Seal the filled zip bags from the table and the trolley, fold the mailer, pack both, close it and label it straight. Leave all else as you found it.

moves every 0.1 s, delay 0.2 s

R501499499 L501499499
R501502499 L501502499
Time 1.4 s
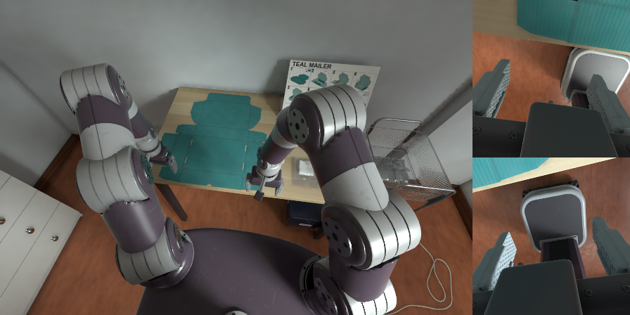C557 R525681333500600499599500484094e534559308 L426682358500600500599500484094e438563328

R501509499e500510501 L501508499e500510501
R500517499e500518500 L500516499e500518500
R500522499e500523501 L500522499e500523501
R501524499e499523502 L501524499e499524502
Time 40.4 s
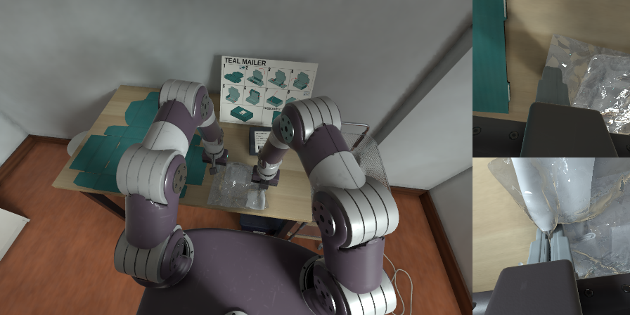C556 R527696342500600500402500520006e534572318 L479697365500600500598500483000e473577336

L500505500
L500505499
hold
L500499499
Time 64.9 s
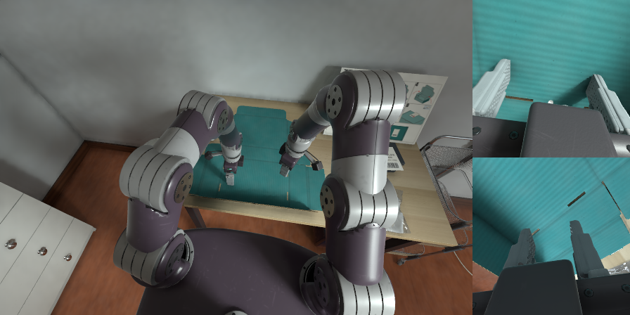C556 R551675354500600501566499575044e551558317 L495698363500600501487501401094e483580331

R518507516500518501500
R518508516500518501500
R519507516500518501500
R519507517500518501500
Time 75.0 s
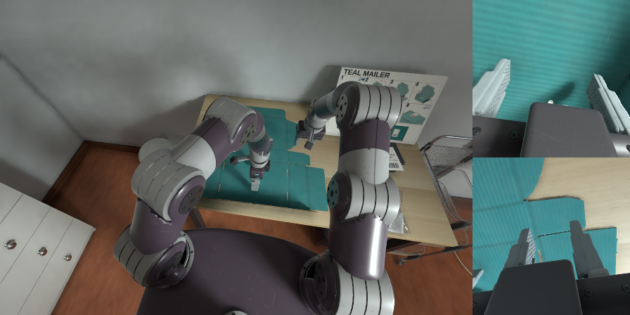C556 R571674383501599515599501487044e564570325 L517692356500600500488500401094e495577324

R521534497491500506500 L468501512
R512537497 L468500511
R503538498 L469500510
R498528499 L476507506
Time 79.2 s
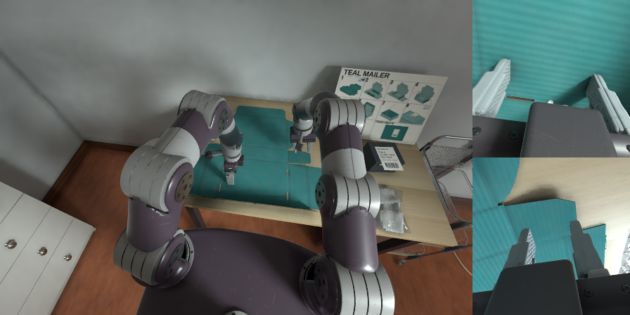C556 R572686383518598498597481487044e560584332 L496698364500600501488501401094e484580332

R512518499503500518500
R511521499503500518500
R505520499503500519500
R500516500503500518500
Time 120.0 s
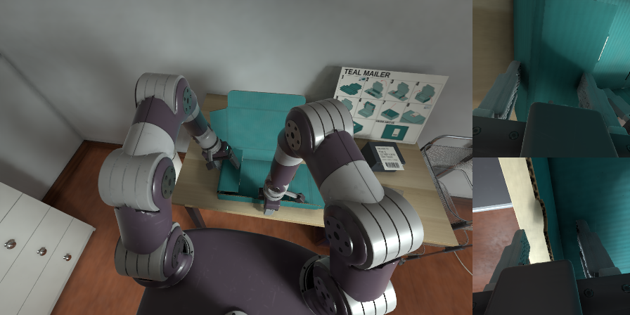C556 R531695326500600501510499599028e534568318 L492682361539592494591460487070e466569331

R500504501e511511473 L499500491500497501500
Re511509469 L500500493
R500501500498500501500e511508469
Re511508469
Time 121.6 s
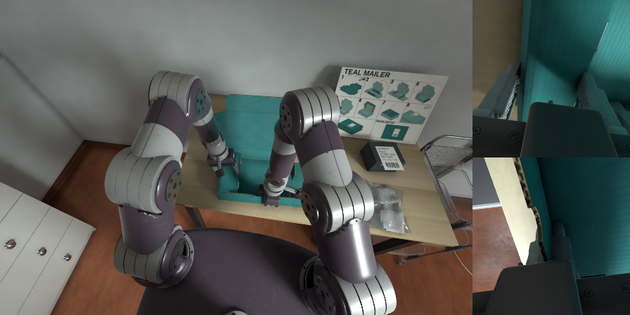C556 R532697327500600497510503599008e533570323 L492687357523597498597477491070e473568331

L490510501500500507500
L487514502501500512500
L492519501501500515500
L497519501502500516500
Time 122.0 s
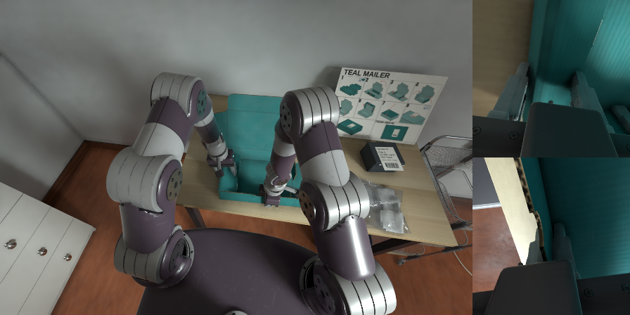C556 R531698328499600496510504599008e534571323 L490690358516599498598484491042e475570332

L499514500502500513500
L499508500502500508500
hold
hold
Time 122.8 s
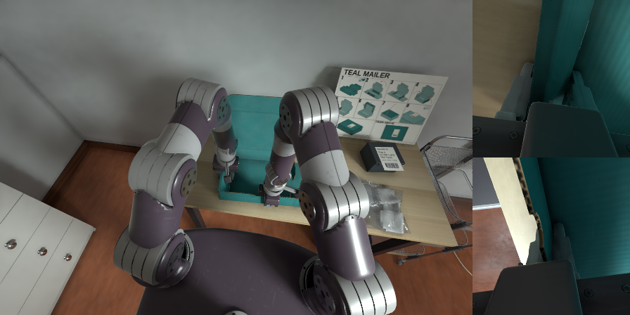C557 R531698327499600496510504599008e534571323 L488697358495600500599505491042e483575334

L495498500500499503490
L494499500500499505490
L495499500501500505490
L495499500500500504490
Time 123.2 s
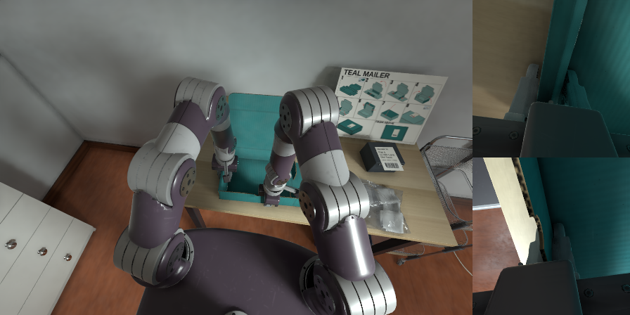C556 R531698327499600496510504599008e533571323 L487697359495600500599505492030e482575334

L495499500500500504490
L496499500500500503490
L497499500500500503490
L498499500500500503490
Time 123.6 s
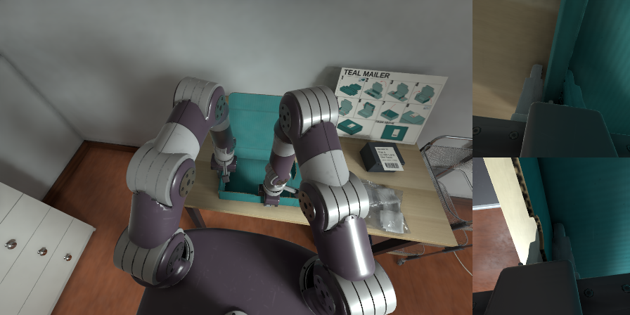C556 R531698327499600496510504599008e533571323 L486696359494600501599506491020e482574334

L498499500500500503491
L498499500500500503492
L499498499500499503492
L499498499500499502493
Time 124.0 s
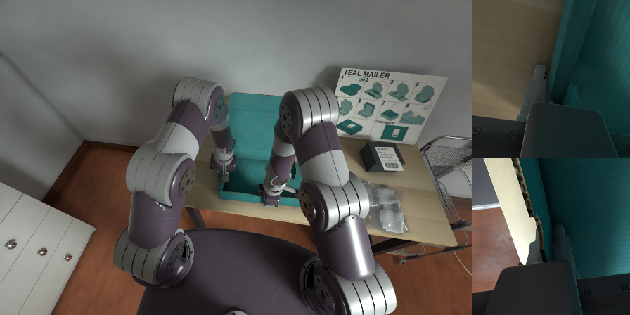C556 R531698327499600496510504599008e533571323 L485696359493600501599507491015e482574334

L499499500500500502500
hold
hold
hold
hold
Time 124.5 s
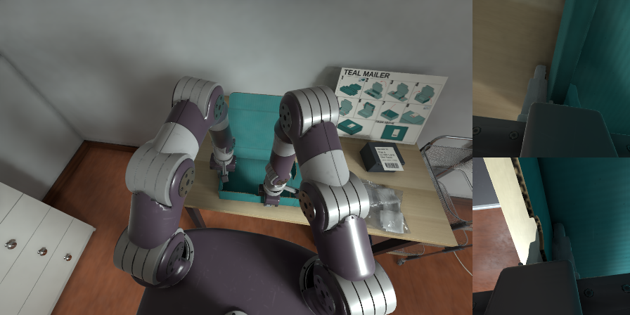C557 R531698327499600496510504599008e534571323 L485696359493600501599507491015e481574334

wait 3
R501500499499500500528 L500500499
R501497500500500500500 L500502499
R501482500502500500500 L500504500
R501469499504500500500 L500504500
R501474498503500500500 L500503499
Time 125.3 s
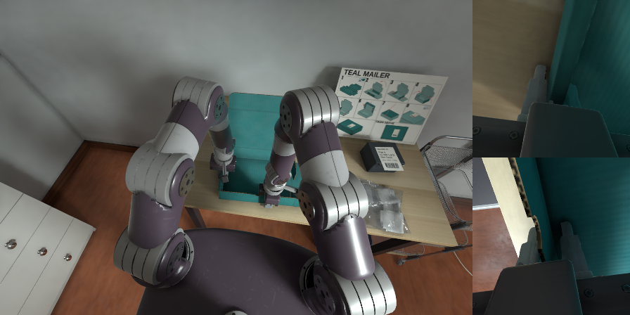C557 R532697328499600497510503599036e534567321 L485697359494600501599506492015e482575334

R501489498 L501502499
R501498499 L501503499
hold
hold
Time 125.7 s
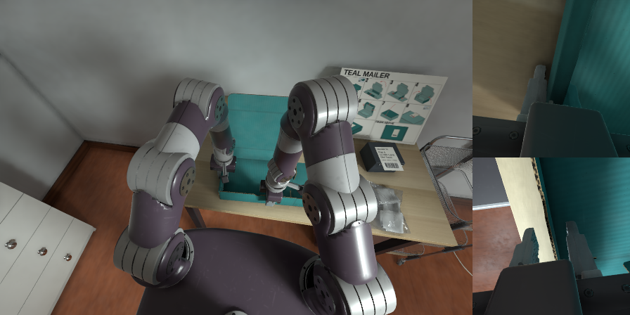C556 R532688328499600501510499599036e535561317 L486697359494600501599506492015e482575335

hold
R499489499504499499500 L500505499500500504500
R499479499508499498500e497481483 L499507499
R500477498509500498500e497479483 L499508499500500505500
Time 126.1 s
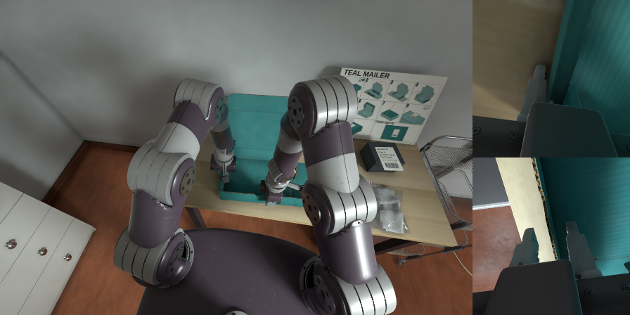C556 R532687328499600502510498600036e535559315 L486697359494600501599506492015e482575334

R499475502511500499500 L499509499
R497468502511500500500 L499510499500500506500
R499462501508500500500 L499511499
R501474501504500500500 L499511499500500507500
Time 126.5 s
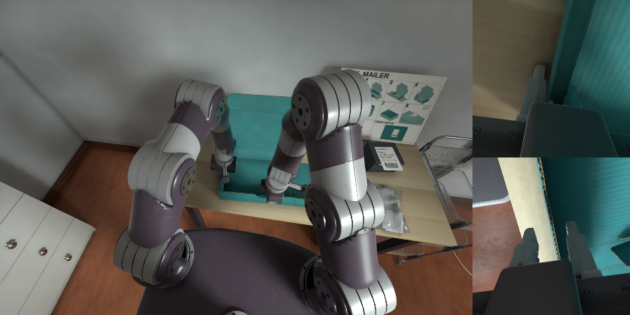C556 R532677328502599515509485598036e535549306 L486698360493600501599507492016e482576336

R501491501
L499506498499501504500
L500501499499501501500
L500499499499500500500
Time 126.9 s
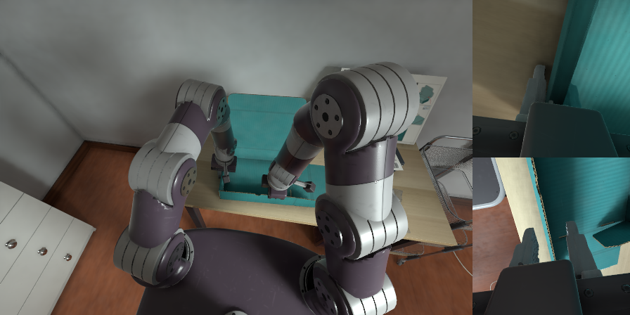C556 R531668329502598521509479597036e537544300 L486698360492600501599508492016e483576336

hold
R500498498
hold
hold
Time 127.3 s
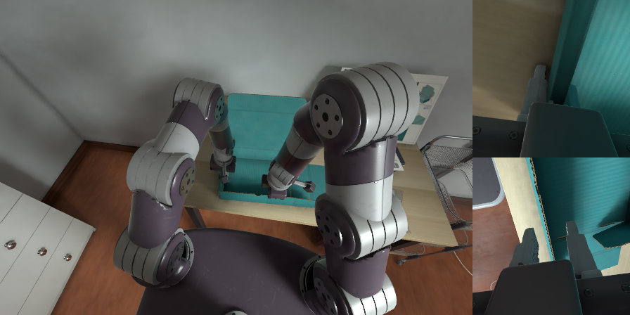C556 R531668328502598520509480598036e537544298 L486697359494600501599506492015e481575335

R501500500
R505499500500502499500
R510499501500504499500
R516499501500505498500
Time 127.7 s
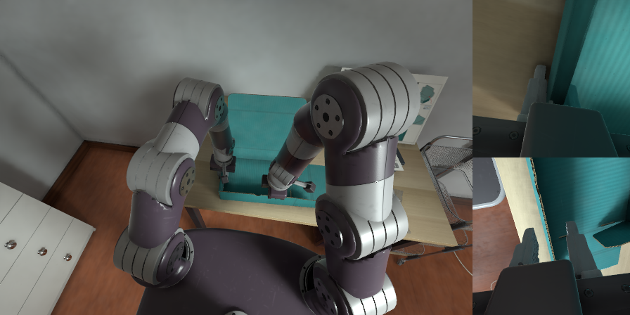C556 R532668328502598520509480597036e537544299 L486697359495600501599506492015e481575335

R522500500499506498500
R526500499498508498500
R530500497498510497500
R533501494497511497500e516501501
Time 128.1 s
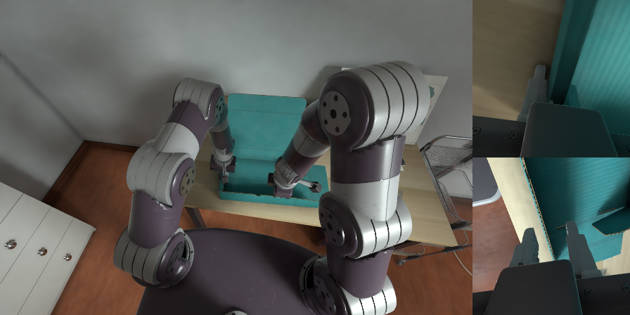C556 R540668329506598519517480597036e542544300 L486697359495600501600506492015e481575335

R534502490496512498500
R533502487495513499500
R531502485495513500500
R528503483495513501500 L499500499
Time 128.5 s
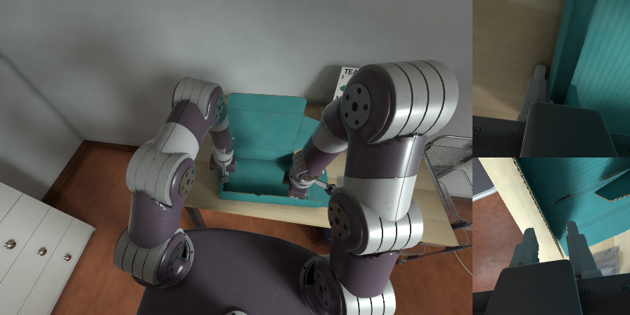C556 R553668326511599513533484593036e550543300 L485697359495600501600505492015e481574335

R524504482495512502500
R519504483495511503500
R515504485496511504500
R512503487498510504500
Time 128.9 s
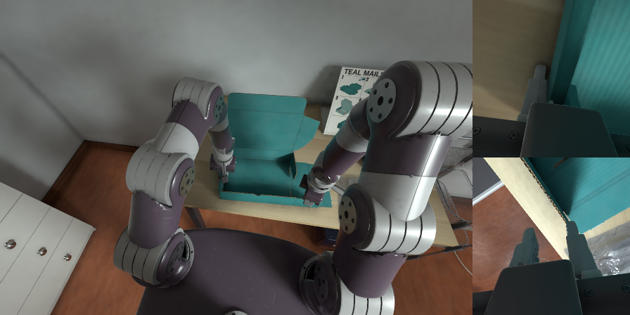C556 R565669320509600503550492586036e558544301 L485697359495600501600505492015e481574335

R509502489499508504500
R506502492500506504500
R505502495500505503500
R503500497500504502500
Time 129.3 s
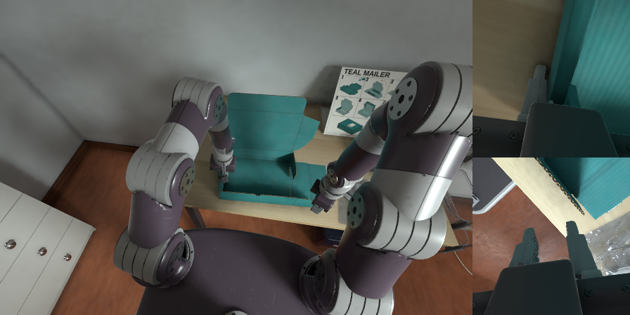C556 R570671315503600500562498579036e564545300 L485697359495600501600505492015e481574335

R501499498
Re501501493
hold
hold
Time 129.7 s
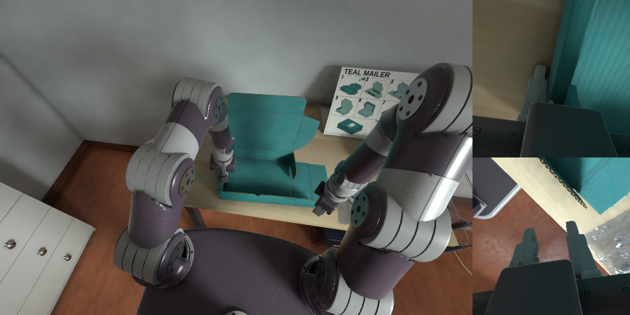C556 R571672313500600500565500576036e566545299 L485697359495600501600505492015e481574335

hold
R500510500500500501464 L500498500499500500517
R499519500 L500496500499500497500
R500514500 L500495500
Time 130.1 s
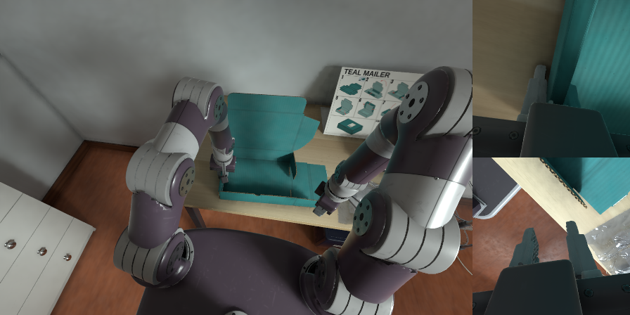C556 R571672314500600500565500576035e567547301 L485697359495600501600505492019e481574335

R500504499 L499492499
Re499501494 L499477496e500496499
Re498501495 L499462492e495469482
R499499499 L499455482
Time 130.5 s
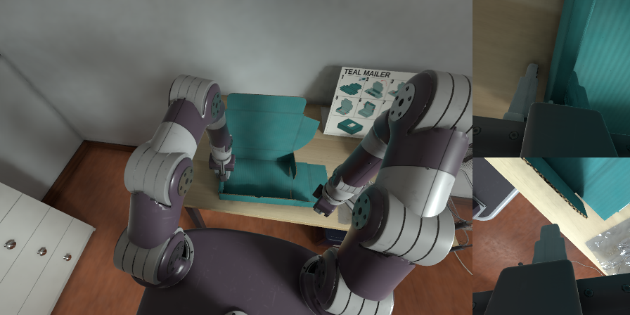C557 R571677313500600500565500576000e567550303 L485694358497600500600503492032e479570333

L498457476500504500500
L499473483499522500500
L500490494499541500500
L500499500499550500500
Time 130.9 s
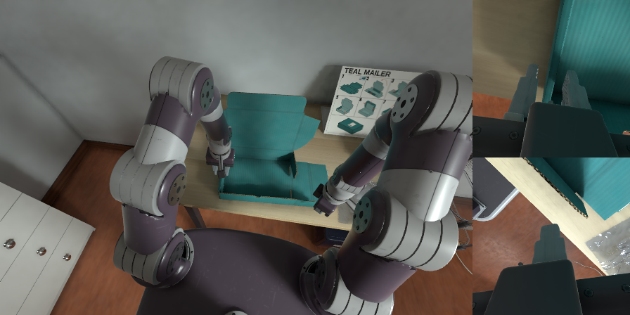C556 R571676314500600500565500576000e567549303 L485675352497600501599503485032e477555322

L499500500500552500500
L499499499500552500500
L500499499500553500500
L500499499500552500500
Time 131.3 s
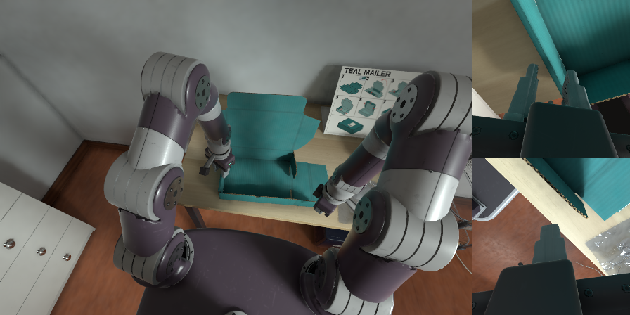C557 R571676313500600500565500576000e567549302 L485674351498600502563503422032e477554321

L500499499500548500500
L500499500500530500500
L500499500500511500500
hold
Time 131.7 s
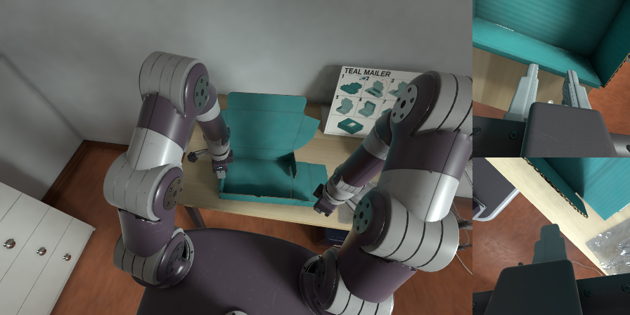C556 R571676314500600500565500576000e567549302 L485674351500600503496503400032e476554321

L499500499
hold
hold
hold
R500499498 L499499498
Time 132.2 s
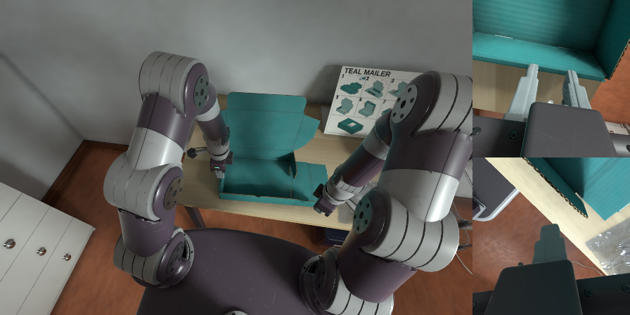C556 R571676314500600500565500576000e567549303 L485674351500600503491503400032e476554321

hold
hold
hold
R500515500500502500500 L501501499500500500540
R501531500500505500500 L501502498500499500540
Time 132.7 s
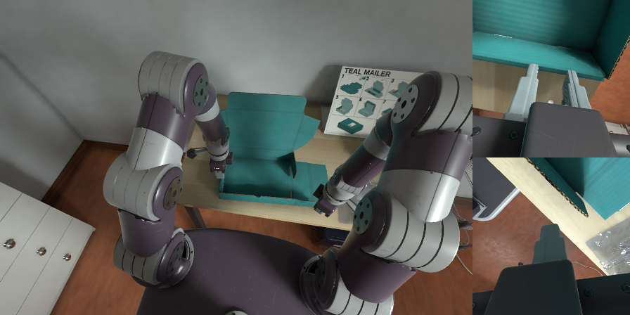C556 R571676313500600500565500576000e567549302 L485674351500600503491503400032e476554321

R502537499500506500500 L501505498500499500540
R501534498501505500500 L500507498500500500521
R500520498501503500500 L500506498
R500506498 L499504499
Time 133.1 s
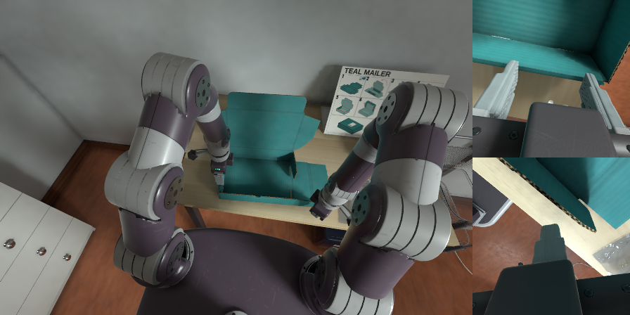C557 R571691313500600499570501571000e571563313 L485677350499600502492502400094e477556322

Re486504459 L499504499
Re485503458 L499506499
R499500500 L499508499
Re485503458 L499510499
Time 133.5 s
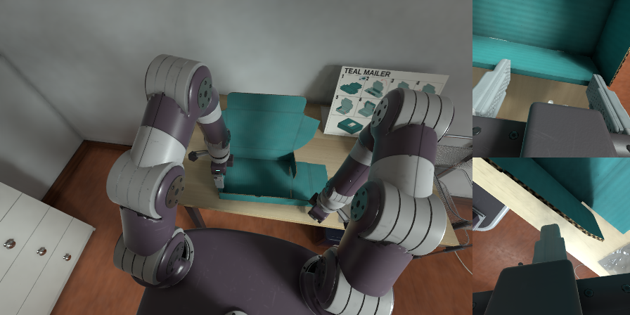C556 R571692313500600500571500570000e572565314 L486678351500600502492502400093e477557324

Re485503458
Re485502457
Re485502457
Re485502457
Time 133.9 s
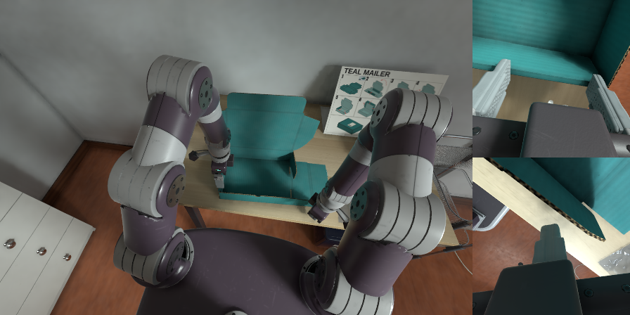C556 R571693313500600500571500570000e572565315 L486678351500600501492501400093e477557325

Re485502457
Re485502457
R499498501
Re485502459
R499499501
Re486503459
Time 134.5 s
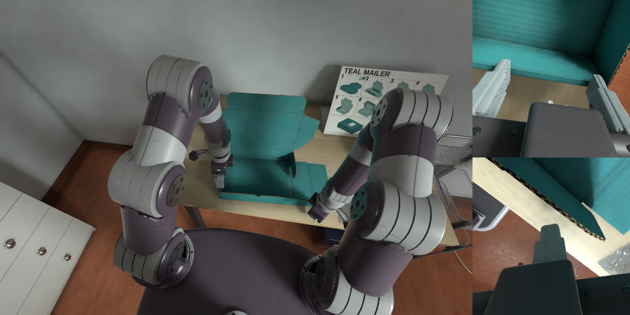C556 R571692314500600500571500570000e572565315 L486678351500600501492501400093e477557325

Re486503459
Re486503459
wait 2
R498500513500505500500 L498508500
R498501526500510500500 L498507500
R499500528500512500500
R501499524500511500500
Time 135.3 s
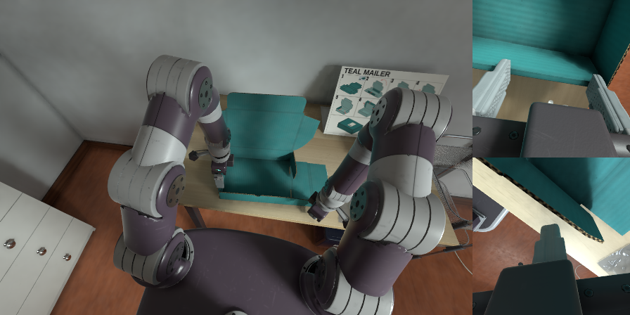C556 R571693318500600500575500567000e570565316 L486678351499600501492501400093e477557325

R502499519500510500500e500501509 Le501505502
R502499517501508500500
R501500515501508500500
R497500516500510500500
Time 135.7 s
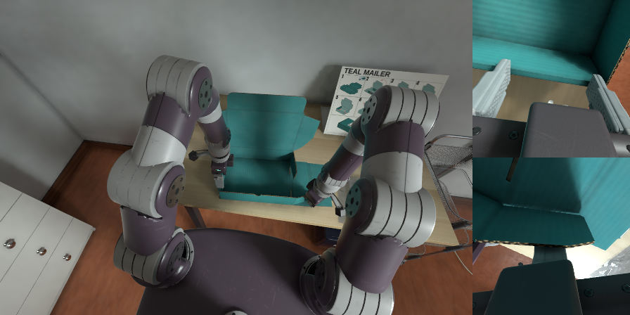C556 R571693327500600500584500554000e569566319 L486679351499600501492501400093e477558325

R492499518500513500500
R490499519500515500500
R489499519500515500500
R486499516501514500500
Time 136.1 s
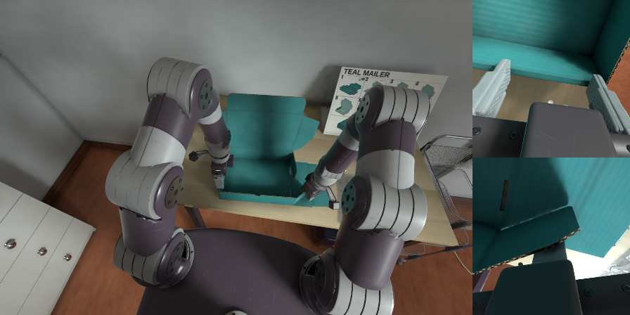C556 R570694334500600500592500539000e566568321 L486679351499600501492501400093e477558324

R482500512501514500500
R480500511500514500500
R480499510500513501500
R481499507501512501500
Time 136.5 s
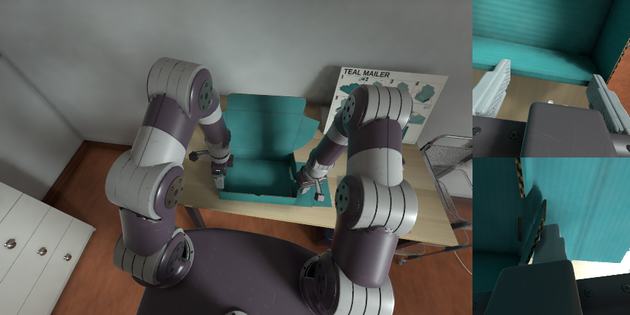C556 R563694341500600500598500518000e560569323 L486679351499600501492501400093e477558324

R482499502500512500500
R483499500500512500500
R482500500500511501500
R477500495500507501500
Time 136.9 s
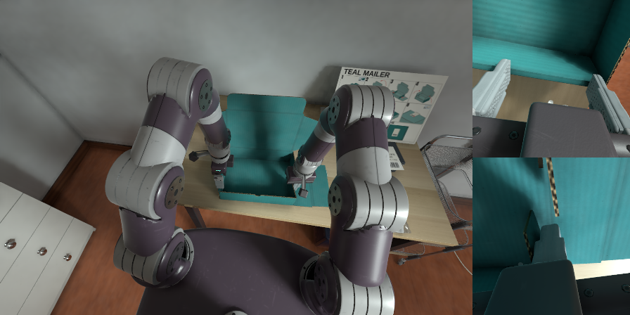C556 R556694343500600500600500499000e554569323 L486679351499600501492501400093e477558324

R473500490
R476499486
R482499483
R487500483
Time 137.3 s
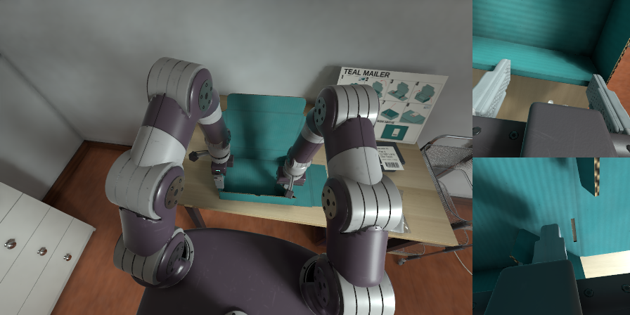C556 R546694340500600500600500490000e546568323 L486679351499600501492501400093e477558324

R492499486
R501496502
R511492518
R517488521
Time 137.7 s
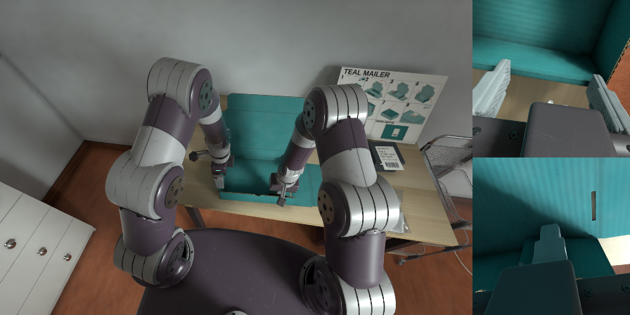C556 R542693334500600500600500490000e544567321 L486679351500600501492501400093e477558324

R518484515
R517482511
R517481510
R516472509500500499500
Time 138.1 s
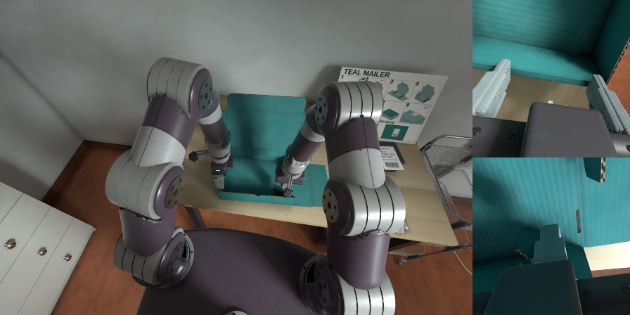C556 R548688342499600500600501490000e550563319 L486679351499600501492501400093e477558324

R515463506
R526474502
R540494498
R548504498
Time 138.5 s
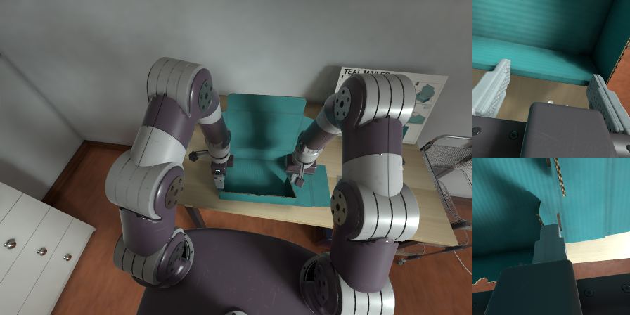C556 R556675346500600501600501491000e556555313 L486679351500600501492501400093e477558324

R548506498
R545511499
R540516503
R538518505
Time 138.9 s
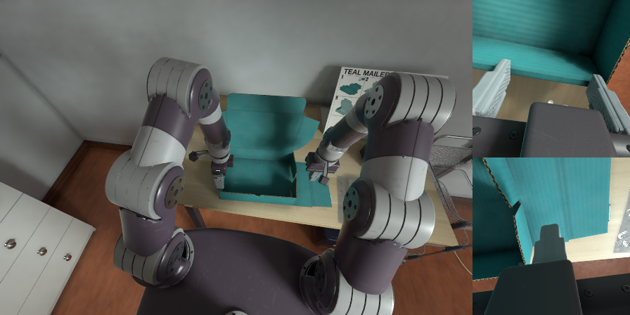C556 R576677345499600500600501491000e569558313 L486679351499600501492501400093e477558324

R538518505
R538518505
R536519505
R523525504
